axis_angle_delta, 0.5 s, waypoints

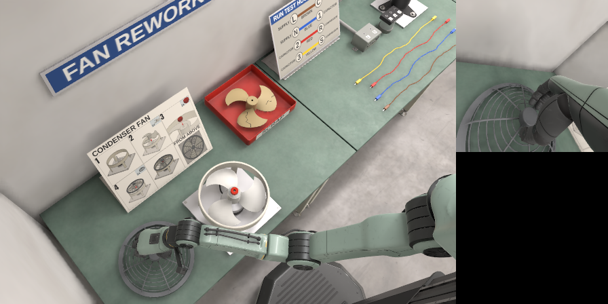R 553 480 61, 0 -1 -100, 71 71 -1, 55, tips 19 20 149, 27 93 150, 5 93 150, -16 93 146. Base. Camera 204 535 1406, 33 -33 -89, -64 -77 5

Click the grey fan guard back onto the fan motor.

position: 0.0 0.1 -0.7; rotation: 0.64 -0.75 -0.15 0.2; gripper: 5.2; thumb: 0.0 0.1 0.0; index: 0.0 -0.1 -0.1; middle: 0.0 -0.1 -0.1; ring: 0.0 0.0 0.0
base: 0.0 0.0 0.0
